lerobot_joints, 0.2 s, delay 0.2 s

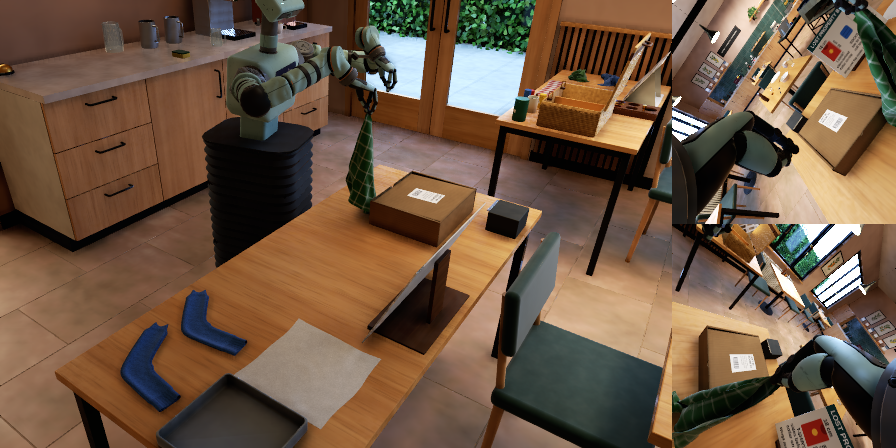R joints 74 80 -41 122 102 -84 61, 483 -209 410, 14 0 -99, 90 42 13, 0, tips 10 41 103, 17 35 103, 2 45 108. L joints 77 45 -35 118 98 -120 89, 482 69 409, 13 0 -99, -90 42 -12, 0, tips 12 -42 99, 21 -43 106, 3 -38 104. Torso joints 263. Base. Camera 932 -1863 968, -27 82 -50, 94 33 2
{"right_j1.pos": 73.9, "right_j2.pos": 80.1, "right_j3.pos": -40.7, "right_j4.pos": 121.8, "right_j5.pos": 102.3, "right_j6.pos": -84.4, "right_j7.pos": 61.4, "right_grip.pos": 0, "right_thumb_x.pos": 10.1, "right_thumb_y.pos": 41.2, "right_thumb_z.pos": 103.2, "right_index_x.pos": 17.2, "right_index_y.pos": 34.8, "right_index_z.pos": 102.7, "right_middle_x.pos": 2.0, "right_middle_y.pos": 45.3, "right_middle_z.pos": 108.3, "left_j1.pos": 77.2, "left_j2.pos": 44.5, "left_j3.pos": -35.3, "left_j4.pos": 117.9, "left_j5.pos": 98.3, "left_j6.pos": -120.0, "left_j7.pos": 88.8, "left_grip.pos": 0, "left_thumb_x.pos": 11.9, "left_thumb_y.pos": -41.9, "left_thumb_z.pos": 98.7, "left_index_x.pos": 21.3, "left_index_y.pos": -42.6, "left_index_z.pos": 105.7, "left_middle_x.pos": 2.8, "left_middle_y.pos": -37.8, "left_middle_z.pos": 104.1, "t1.pos": 263.5, "forward.pos": 0.0, "left.pos": 0.0, "turn_left.pos": 0.0}

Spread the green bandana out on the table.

{"right_j1.pos": 74.7, "right_j2.pos": 79.5, "right_j3.pos": -44.0, "right_j4.pos": 120.2, "right_j5.pos": 101.9, "right_j6.pos": -82.6, "right_j7.pos": 60.1, "right_grip.pos": 0, "right_thumb_x.pos": 17.5, "right_thumb_y.pos": 72.1, "right_thumb_z.pos": 83.6, "right_index_x.pos": 14.4, "right_index_y.pos": 17.0, "right_index_z.pos": 90.7, "right_middle_x.pos": 5.0, "right_middle_y.pos": 26.3, "right_middle_z.pos": 97.1, "left_j1.pos": 83.5, "left_j2.pos": 52.1, "left_j3.pos": -47.1, "left_j4.pos": 117.0, "left_j5.pos": 95.8, "left_j6.pos": -104.5, "left_j7.pos": 85.4, "left_grip.pos": 0, "left_thumb_x.pos": 8.6, "left_thumb_y.pos": -38.4, "left_thumb_z.pos": 99.7, "left_index_x.pos": 20.6, "left_index_y.pos": -41.1, "left_index_z.pos": 105.3, "left_middle_x.pos": 2.6, "left_middle_y.pos": -39.7, "left_middle_z.pos": 104.6, "t1.pos": 297.0, "forward.pos": -0.1, "left.pos": -0.1, "turn_left.pos": 0.0}
